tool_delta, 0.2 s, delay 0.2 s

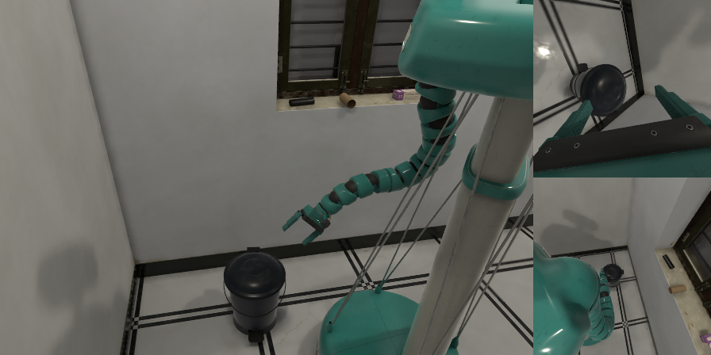R 122 889 1048, -70 70 -14, -69 -71 -14, 110. Camera 1457, 1 52 86, 100 -1 0

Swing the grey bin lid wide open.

R500472527
